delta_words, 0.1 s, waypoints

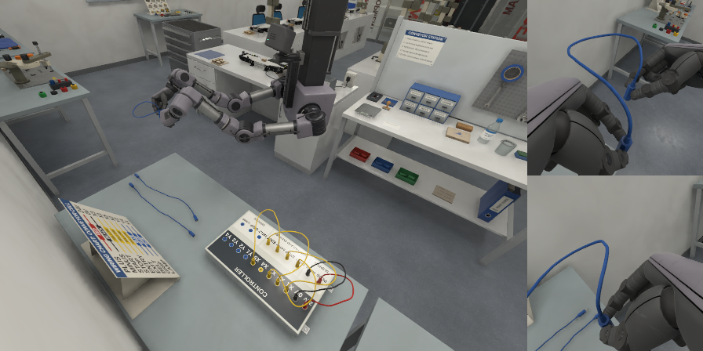R -501 635 1116, 9 66 -75, -98 17 3, 2, tips 15 33 125, 21 56 126, 5 45 63, -12 43 56, -28 40 51. L -409 637 1064, 8 72 69, 98 -17 7, 1, tips 13 -35 124, 21 -57 125, 5 -45 63, -12 -43 56, -28 -40 51. Base. Camera 936, 4 68 73, 100 -6 0

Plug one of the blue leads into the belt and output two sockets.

R near 1 tipaway 0 close 2t503512497i499487495m500500501r500500500l500500500 L left 2 up 3 away 5 tipaway 1 close 1t502496499i500504498m500501503r500501502l500501502 B500501500
